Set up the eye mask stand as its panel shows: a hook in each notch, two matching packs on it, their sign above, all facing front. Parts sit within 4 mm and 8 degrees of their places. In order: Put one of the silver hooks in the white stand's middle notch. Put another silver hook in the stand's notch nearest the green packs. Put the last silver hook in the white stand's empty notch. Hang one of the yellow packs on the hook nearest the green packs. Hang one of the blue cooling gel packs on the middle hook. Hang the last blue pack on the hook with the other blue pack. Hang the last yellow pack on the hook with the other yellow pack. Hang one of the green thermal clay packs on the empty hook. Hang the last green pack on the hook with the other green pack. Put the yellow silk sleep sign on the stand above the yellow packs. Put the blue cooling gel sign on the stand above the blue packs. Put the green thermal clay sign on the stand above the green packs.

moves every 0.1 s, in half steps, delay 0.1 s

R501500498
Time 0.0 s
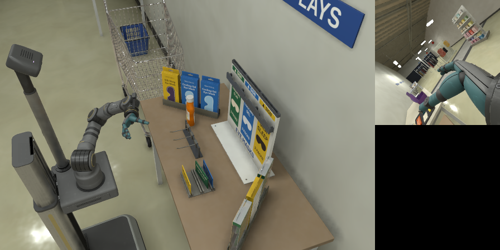C543 R437728488571490430430504428081t513490603i518589604m503590605e367781568

R501494498
R501480498e500480500
R503462499e500462500
R503448499e500448500
R503448499e500446500
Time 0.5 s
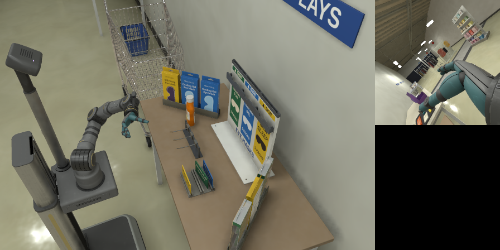C543 R437725488571490430430504428081t513490603i518589604m503590605e367779568

R503460499e500458500
hold
hold
hold
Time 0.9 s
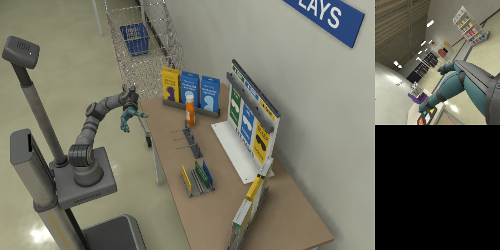C543 R437718489571490430430504428081t513490603i518589604m503590605e367771568

R502498496
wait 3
R503500497499498502500
R513500495499496506500
R526500491497490516500
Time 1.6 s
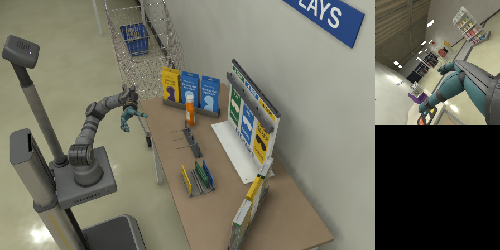C543 R437718488571490431431503428081t513490603i518589604m503590605e367771568

R543502486493484525500e506484496
R559504480489476535500e505474493
R575506478484470543500e508472492
R588508479480464552500e506458487
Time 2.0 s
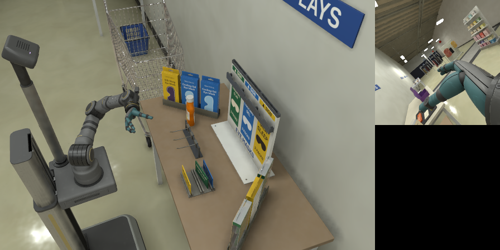C543 R445719486578499438438491422081t513490603i518589604m503590605e367768568

R598510481471458557500e505452485
R602510485464452558500e504444480
R604510491453448558500e504438476
R601508498444446554500e505434469
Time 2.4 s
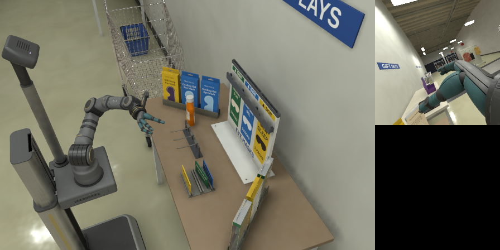C543 R460721484588517456464462415081t513490603i518589604m503590605e369761565

R596506505431448549500
R585500511422452538500e505428459
R571492513413456525500e505426452
R553482514408466512500e504424445
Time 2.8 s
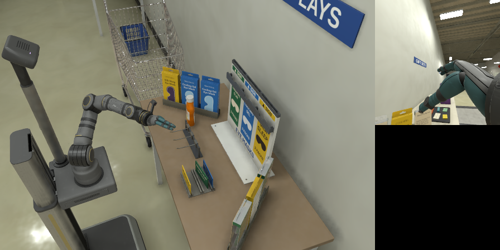C543 R476722486592529473502428431081t513490603i518589604m503590605e370751560

R533476514406476496500e503424438
R521480531429478473500e494420428
R512500558475476452500e485414415
R498520584532468436500e472414403
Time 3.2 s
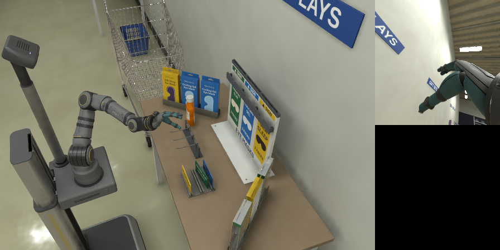C543 R482719489596514477507404472081t513490603i518589604m503590605e370739551

R481534614583458429500e468424399
R476558627598468449500e474442408
R480588627581490485500e487458425
R486610618552510525500e498470440
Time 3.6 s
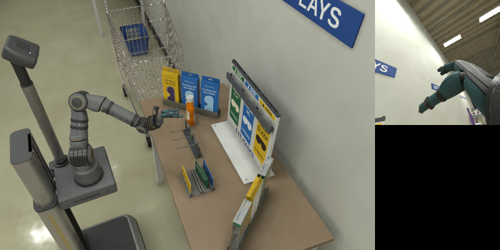C543 R479724508599484495484424437081t513490603i518589604m503590605e366726536

R480618611531520550500e502478451
R468612608520518563500e500482454
R454602606514512569500e498484455
R444590600509506569500e497486457
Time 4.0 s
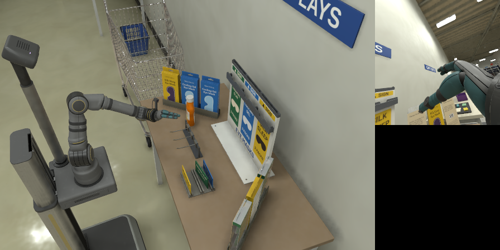C543 R476743526598511484495435424081t513490603i518589604m503590605e366722527

R438576593504500565500e497488462
R436562581501496557500e497490466
R440548568500494550500
R448536554500494541500
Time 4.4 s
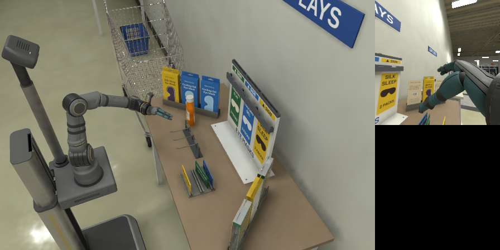C543 R465757541588544484517439422081t513490603i518589604m503590605e365720521

R461524540500494530500
R476516525500496520500
R488508512
hold
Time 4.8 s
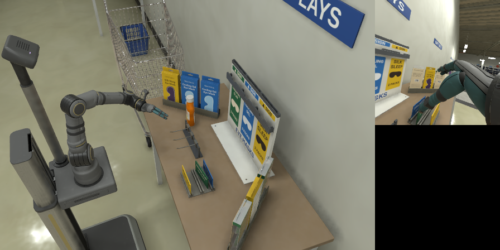C543 R459761547580558487529443423081t513490603i518589604m503590605e364719518

hold
hold
hold
hold
R503498497
hold
hold
R503500497
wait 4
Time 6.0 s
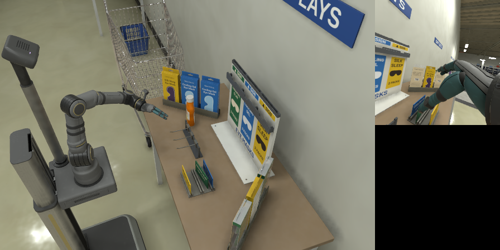C543 R459761547580559487529443423081t513490603i518589604m503590605e364719518

Ri499500500m500493500
Ri497500500m500474495
Ri496500500m501455478
Ri496500500m502455461
Rm501472463
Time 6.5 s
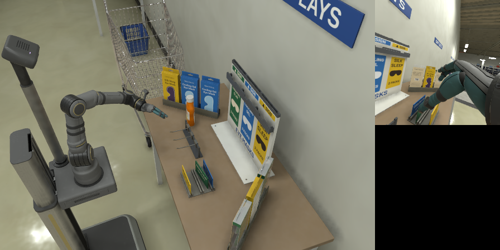C543 R459761547580559487529443423070t513490603i515589604m505555594e364719518

Rm500490477
Rm501498494
Rm500499497
B501500500
B508499498
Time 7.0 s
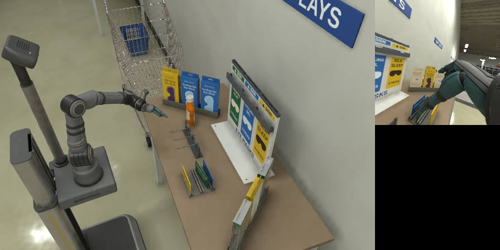C543 R459761547580559487529443423060t513489603i513588604m505537565e364719518

Rm500500499 B519497496
B533495494
B545493491
B555491489
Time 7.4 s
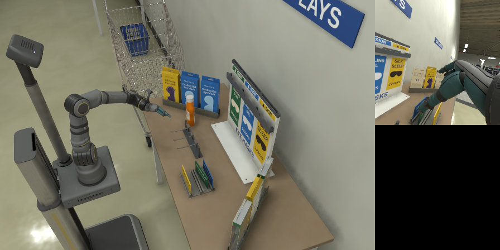C543 R465761548580559486529443423060t513489603i513588604m505536563e371719520

B562490488
B566490487
B566490487
B564490487
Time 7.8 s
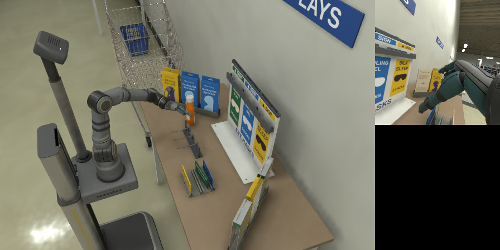C543 R491761550579559484526443422060t513489603i513588604m505536563e396719524

B558491488
B550492490
B540494492
B528496495
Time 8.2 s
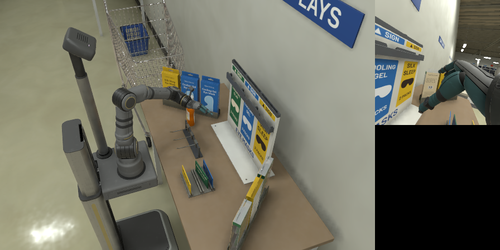C543 R518762551578559481524443421060t513489603i513588604m505536563e421719528

B514498497
hold
hold
hold
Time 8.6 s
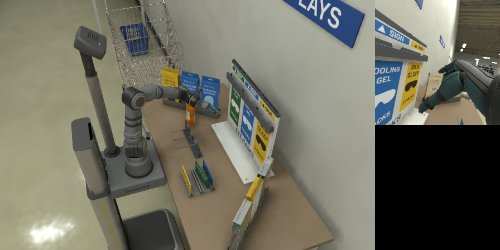C543 R525762550578559480523443421060t513489603i513588604m505536563e429719529

hold
hold
R500502500
R496508505504498502500
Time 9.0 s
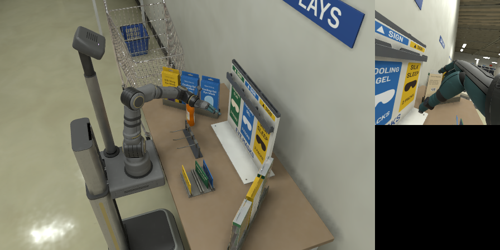C543 R525761550578559480523443421060t513489603i513588604m505536563e428719529

R490518513508498501500
R483530523514496504500
R472544534517496505500e504500500
R462554542524494506500e505500498
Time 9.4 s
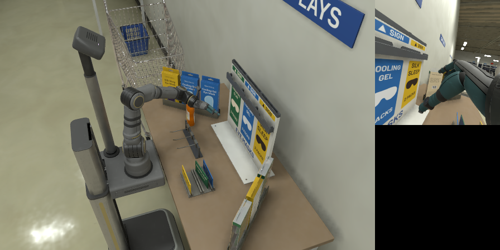C543 R523764552578560483524446419060t513489603i513588604m505536563e428719530

R451562547529494508500e506500496
R443566552533494510500e503500497
R433570554535496511500e503500497
R425570552535496511500e502500496
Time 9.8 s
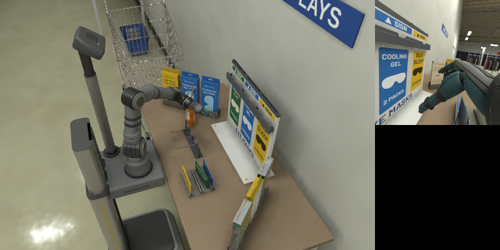C543 R516773560576565494528459413060t513489603i513588604m505536563e429719529

R418566549535498511500e500500496
R416560544534498512500e499498493
R416554538532500512500e499498493
R419548530528502512500e496498494
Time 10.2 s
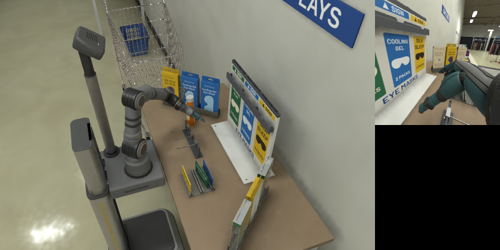C543 R503784569573568508531478408060t513489603i513588604m505536563e429719529

R423540526524502510500e496500494
R433534519520502509500e495500496
R446526514517502507500e498498495
R459520509513502506500
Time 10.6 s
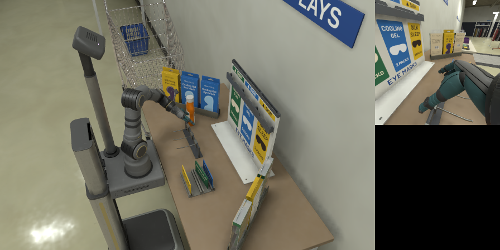C543 R490792574569570518531493405060t513489603i513588604m505536563e429719528

R474512504509502504500
hold
hold
hold
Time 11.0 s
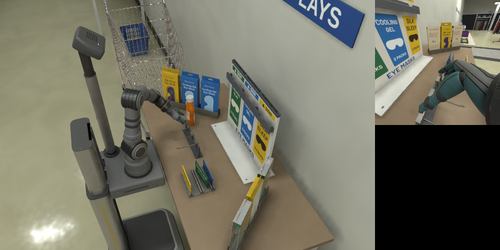C543 R485794575568570521530500405060t513489603i513588604m505536563e428719527

hold
R501506503t500505501i500495501
R500514509t500509500i500490496
R501524513t500511496i500488492
R501530518t500513489i500490489
